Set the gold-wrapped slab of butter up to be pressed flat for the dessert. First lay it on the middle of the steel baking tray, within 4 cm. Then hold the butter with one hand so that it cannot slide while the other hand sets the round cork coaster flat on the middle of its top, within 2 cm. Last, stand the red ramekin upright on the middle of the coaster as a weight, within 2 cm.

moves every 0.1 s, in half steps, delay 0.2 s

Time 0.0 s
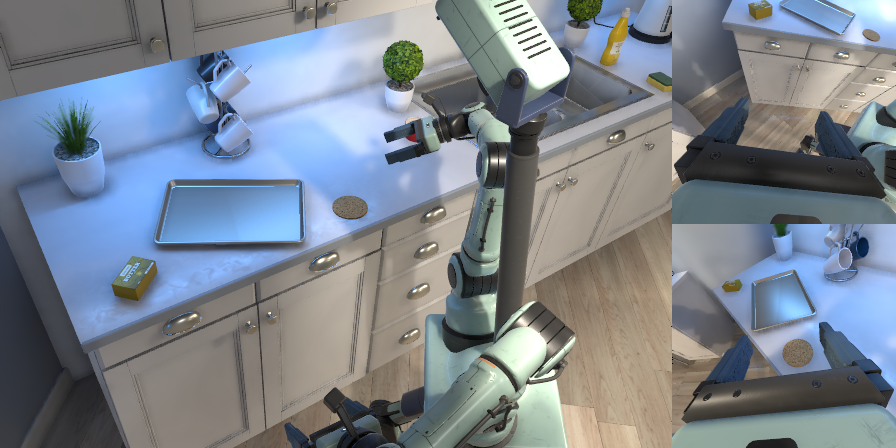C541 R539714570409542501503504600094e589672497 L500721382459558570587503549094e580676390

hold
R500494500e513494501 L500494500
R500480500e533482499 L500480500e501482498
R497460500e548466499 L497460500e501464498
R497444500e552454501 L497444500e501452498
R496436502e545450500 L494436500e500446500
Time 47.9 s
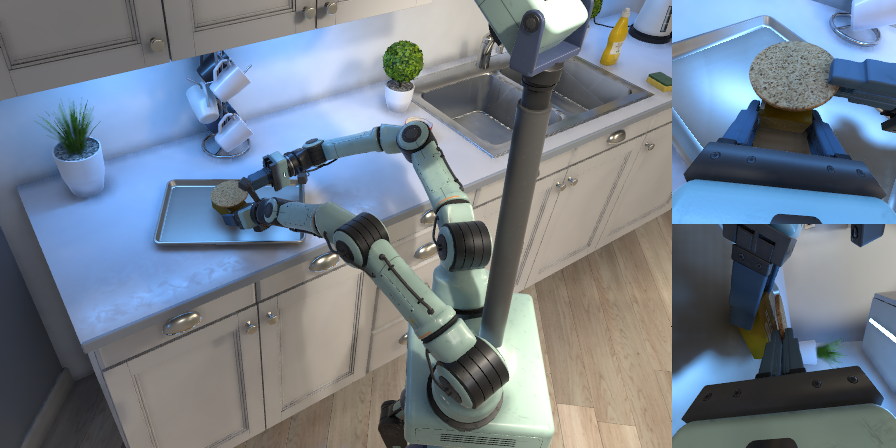C541 R445749568417516446489401489005e559713577 L442763558444556561574500567065e519701468

R502510501
R502520504498500499500
R502522504
R500514503
hold
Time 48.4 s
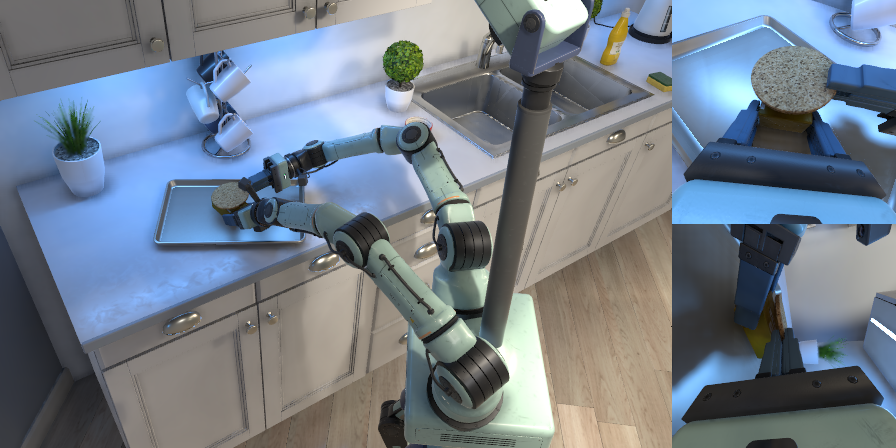C541 R445752569417516446488401490005e559715577 L442763558444556561574500567065e519701468

R500502500500500500532
hold
hold
hold
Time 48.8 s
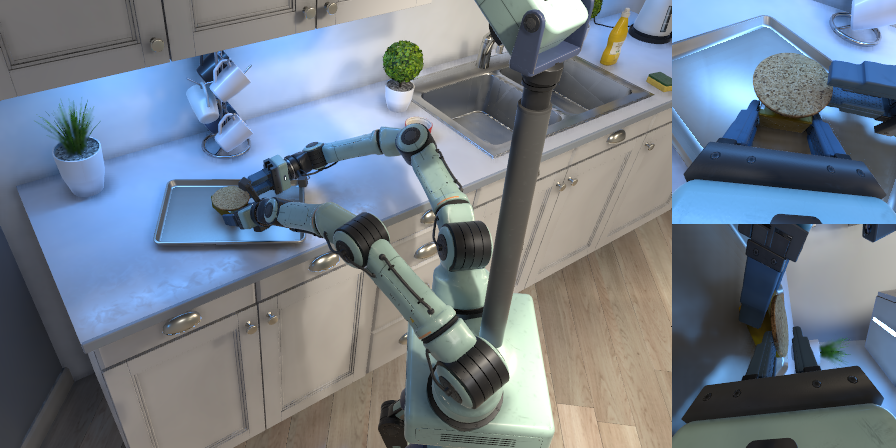C541 R445752569417516446488401490037e559715577 L442763558444556561574500567065e519701468

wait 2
R521496513
R543488527499502502500 L500500500500500500529
R561462542492510501500
R564436548482518503500e575454502
R564430548475526502500
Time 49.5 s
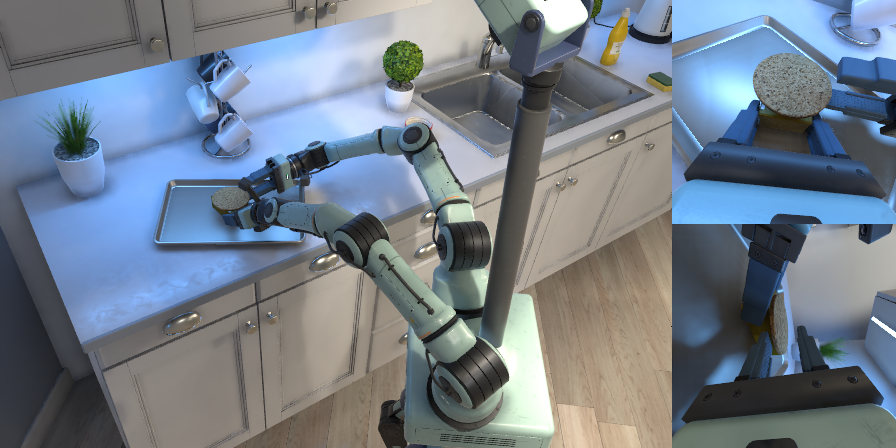C541 R449752572417515446488401490037e564714578 L442763558444556561574500567086e519701468

R567444548469530502500 L503498497
R569470549467532501500 L517494483
R570486550466532502540 L533488465
R570498550469532502540 L547470448
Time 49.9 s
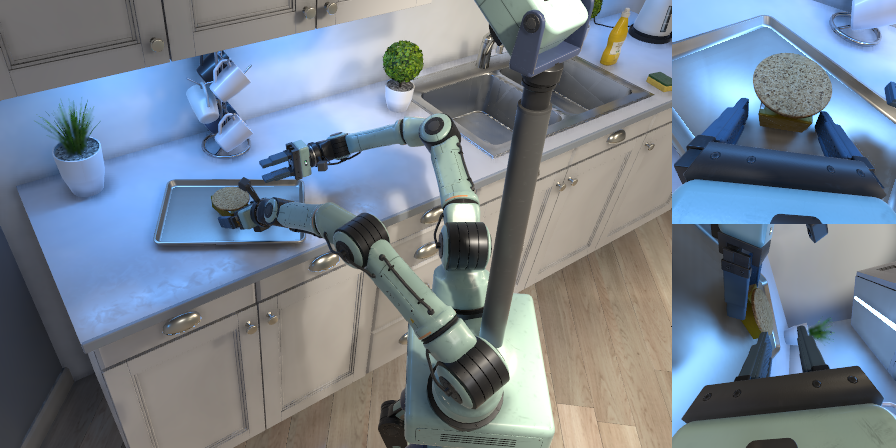C541 R459741579410509456489401504037e575707578 L442763557444556561574500567094e519701468

R571502549468532504536 L552450440498502499500
R573504550469532502500e584512491 L551430433
R573504550469532502500e583510487 L548424423497506497500
R573504550469532502500e580512484 L546436407495508496500
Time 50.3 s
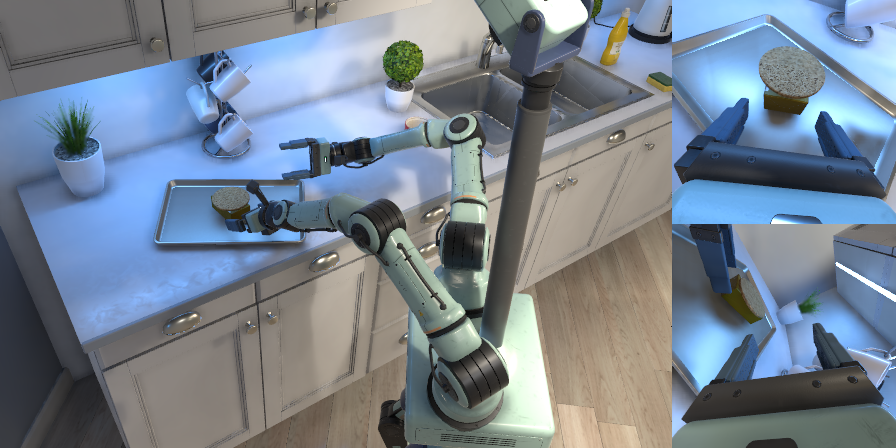C541 R473740589403500476494404528091e595709578 L450757549444556562574500567094e529685465

R573504550468534504500e580516482 L545450391494512495500
R573506550468534504500 L543468381494512495500
R574508551467532501500 L542474378493514496500
R577506551469532502500 L544472379493514496500
